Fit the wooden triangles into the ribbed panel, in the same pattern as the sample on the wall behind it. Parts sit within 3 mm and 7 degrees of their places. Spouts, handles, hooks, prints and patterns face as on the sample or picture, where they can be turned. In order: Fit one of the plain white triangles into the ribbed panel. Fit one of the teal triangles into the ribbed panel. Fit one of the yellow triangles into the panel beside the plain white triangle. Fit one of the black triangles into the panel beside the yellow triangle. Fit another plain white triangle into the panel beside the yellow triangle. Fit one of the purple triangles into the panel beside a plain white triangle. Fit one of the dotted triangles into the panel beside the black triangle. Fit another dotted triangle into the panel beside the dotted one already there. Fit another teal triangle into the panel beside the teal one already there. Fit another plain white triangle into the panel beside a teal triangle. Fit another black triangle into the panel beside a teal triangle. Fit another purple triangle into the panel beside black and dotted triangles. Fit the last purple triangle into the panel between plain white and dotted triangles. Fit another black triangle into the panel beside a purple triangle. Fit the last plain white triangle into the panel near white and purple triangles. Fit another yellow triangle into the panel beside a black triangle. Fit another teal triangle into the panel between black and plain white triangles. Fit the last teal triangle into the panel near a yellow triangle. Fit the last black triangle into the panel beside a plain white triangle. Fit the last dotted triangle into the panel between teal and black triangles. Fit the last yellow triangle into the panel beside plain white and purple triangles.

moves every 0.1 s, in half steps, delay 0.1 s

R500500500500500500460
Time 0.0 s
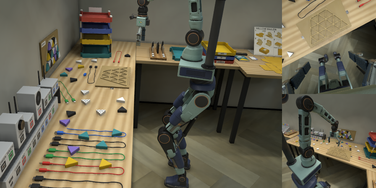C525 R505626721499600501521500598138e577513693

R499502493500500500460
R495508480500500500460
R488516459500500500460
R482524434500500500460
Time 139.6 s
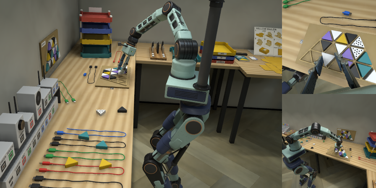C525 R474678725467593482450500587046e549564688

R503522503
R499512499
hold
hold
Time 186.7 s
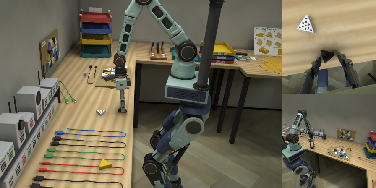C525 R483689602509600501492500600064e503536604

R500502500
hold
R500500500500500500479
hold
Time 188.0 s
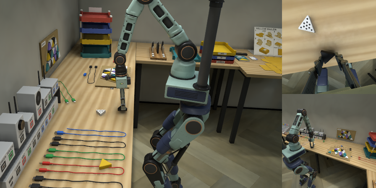C525 R483685603509600501492500600046e506533604

R499456581500512500500
R497476599499514499500
R497490607501516499500
R497496610501516499500
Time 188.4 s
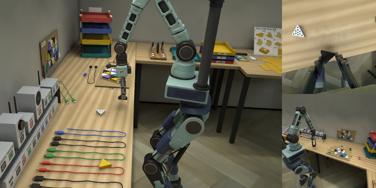C525 R483675619509600499500501600046e515527614

R496500609501516499500
R496502606501516501500
R497502607501518501500
R497500607501518501500
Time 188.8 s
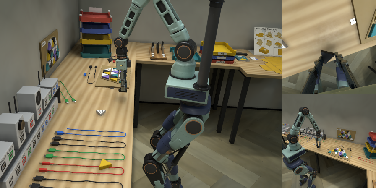C525 R482675644509600498512500599046e515529627

R496500609501516499500
R496500609503516500500
R497500607501516501500
R498500609501516501500
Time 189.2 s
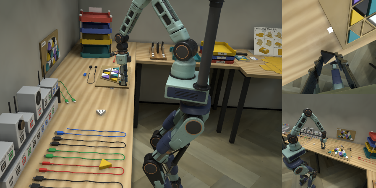C525 R482675671509600498527500596046e515535641

R496500609500516500500
R496502609501516499500
R497502610503516500500
R497506605501516501500
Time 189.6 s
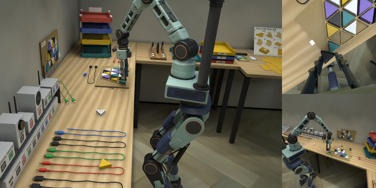C525 R481675692509599496537500593046e514540650

R497510596501516501500
R496518578503512500500
R499530548503508500500
R499534523
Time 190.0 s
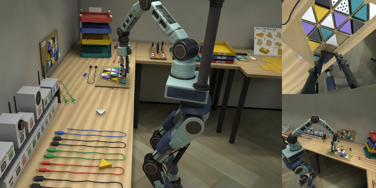C525 R481678714509599495548500588046e513553663

R500526508501502501500
R499514501
R499506499
hold
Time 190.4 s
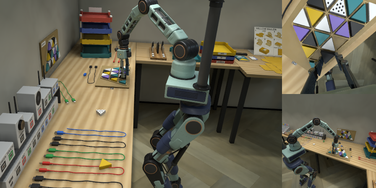C525 R481683716508600496549499587046e512555664

hold
hold
R501506499
R501512499
R501514499
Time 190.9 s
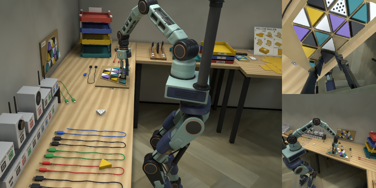C525 R481684716508600496549499587046e512556664

R500512500
R500508500
R500506500499500499510
R500502500499500499505
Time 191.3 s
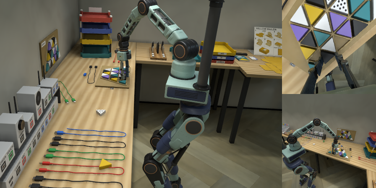C525 R481686716508600496549499587046e511557665

hold
hold
R500498500
R500488500
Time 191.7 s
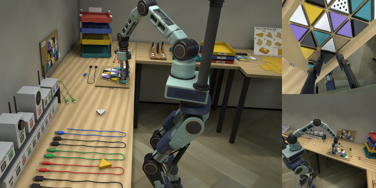C525 R481686716509599495549500587051e511558665

R499474496500498500512
R494464470501496501500
R489460439501494501500
R481470413501492501500
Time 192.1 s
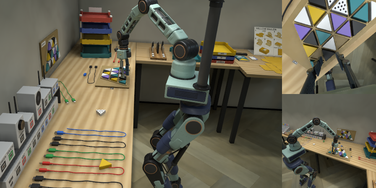C525 R480680711508600496548500588063e512550660

R479486399500488500500
R477496395500486500500
R478498392500484503500
R477498395500484503500
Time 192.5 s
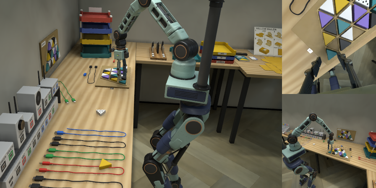C525 R476677692508600498541499591063e511543650

R477498395499486501500
R477500395499486501500
R477500395501486501500
R476500393501486501500
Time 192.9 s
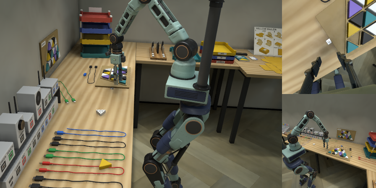C525 R470677669506600499530500595063e510537639

R479500393499484501500
R477500395499484501500
R477500395500486503500
R477500395500486503500
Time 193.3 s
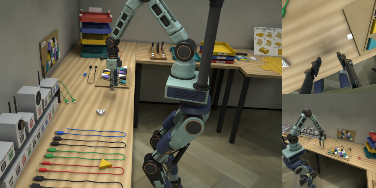C525 R465677645504600500518499598063e507534626

R479500396499486501500
R476500393499484501500
R476500393500484503500
R476502396498486504500
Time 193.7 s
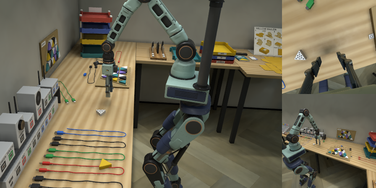C525 R460677621503600501507499600063e506534614

R476504396497486503500
R479510402499486501500
R483516412500486503500
R486526436498486504500
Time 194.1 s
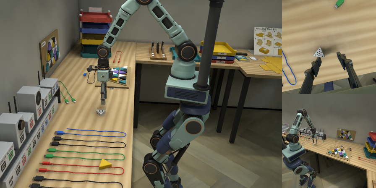C525 R455678598501600500496500600063e503536602

R491534459499488501500
R495530480499494501500
R499522496
R501510501
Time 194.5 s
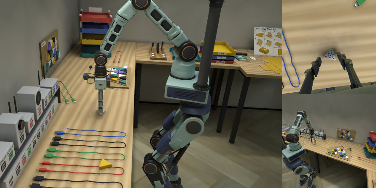C525 R453685587499600500488500599063e499541596

hold
hold
hold
R500506500
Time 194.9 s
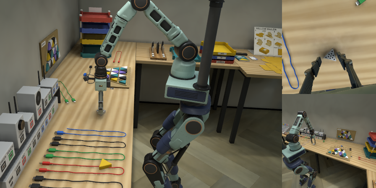C525 R453686588499600500488500599063e499541597

R501512501
R501512501500502500500
R501510501
R500508500
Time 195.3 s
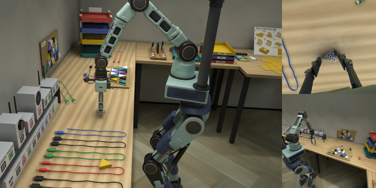C525 R453688588499600500489500599064e498542596

hold
R500502500
R500502500500500500479
hold
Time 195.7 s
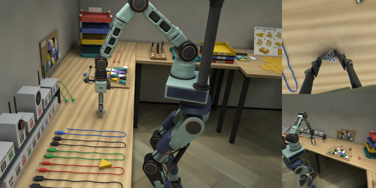C525 R453689588499600500489500599062e497543596

hold
hold
hold
hold
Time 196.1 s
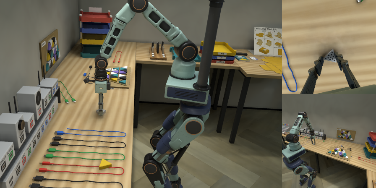C525 R453689588499600500489500599046e497543596

R500496500500500500495
R500486500
R500472503
R505450520500502500500
R507436543500506500500
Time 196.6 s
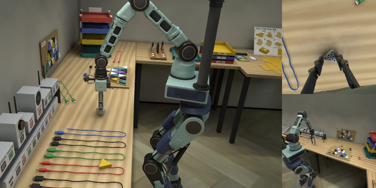C525 R453684589499600500489500599046e501539598

R512446571500512500500
R516468595501514499500
R517486605500516497500
R518494607499516499500
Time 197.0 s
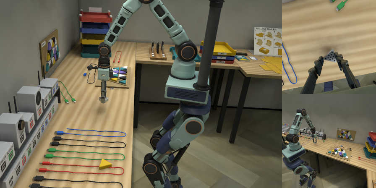C525 R455675603499600500497500600046e506533605

R518498609500516500500
R520500611503518500500
R520502611503518500500
R518500609500516500500
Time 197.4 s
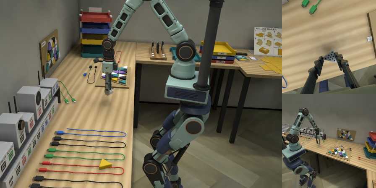C525 R460674630499600500511500599046e509532621

R517500611500516500500
R517500611501518499500
R517500608503518500500
R520500611501516501500
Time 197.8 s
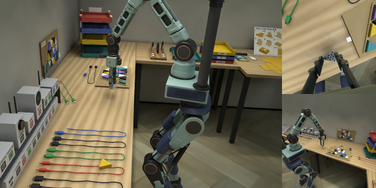C525 R464674655500600500524500597046e511534633

R520500611501516501500
R517500611500518500500
R517502608501518499500
R517504608503516500500
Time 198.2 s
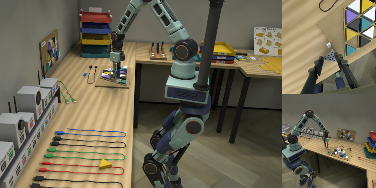C525 R468674676499600500535500594046e513536642

R517506602501516501500
R516512595501514501500
R511526567501512501500
R505538537503508500500
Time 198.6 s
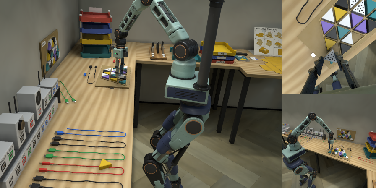C525 R472675699499600500546500589046e514543653

R500532514
R500522503
R501510499500500500500
R500504500
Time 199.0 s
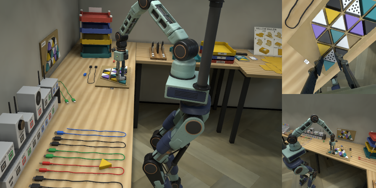C525 R473682704500600502549499587046e512548657

hold
hold
R500502500
R500504500499500501500
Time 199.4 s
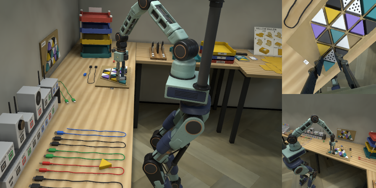C525 R473683704500600501549499587046e512549658

R500506500
R501506499
hold
R499502499499500499510
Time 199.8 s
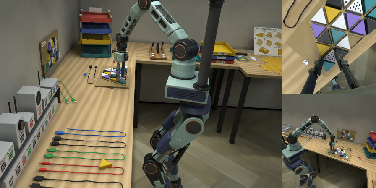C525 R473684704499600501549500587046e512549658

R500500500499500499505
hold
hold
hold
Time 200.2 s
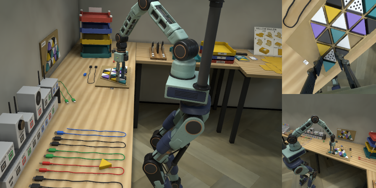C525 R473684704500600500549500587051e512550658

R499490496
R499474490500498500512
R499454473503496500500
R500440453501494499500
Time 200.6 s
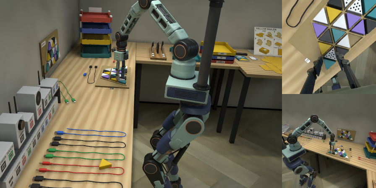C525 R473678701499600501548499588060e513545655

R501436431501492499500
R499438418501490499500
R498444411500490497500
R498452405499490499500
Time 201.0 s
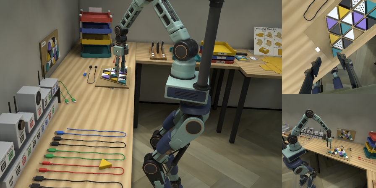C525 R473666687500600502542498591064e517535645

R500462401499488499500
R499470400499488499500
R499480394497488497500
R499488394497488497500
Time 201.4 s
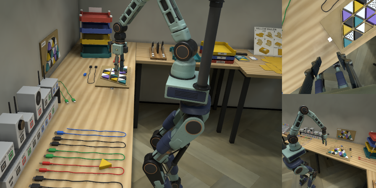C525 R472658664500600502534498594064e522526631

R499494397497490497500
R499498394497488497500
R499504394499488499500
R499506394499490499500
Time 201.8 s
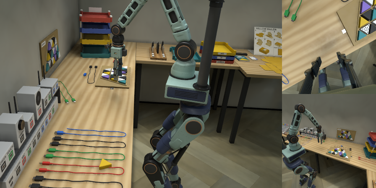C525 R472657641502600501526498597064e525522621

R499508394496488498500
R499508397496488498500
R500510395497488500500
R499510394497488500500
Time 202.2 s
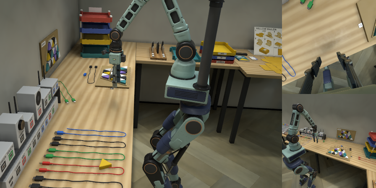C525 R472659617502600500517499599064e525521613

R500508395497488500500
R499506394497488500500
R500506392497488500500
R499504394497488500500
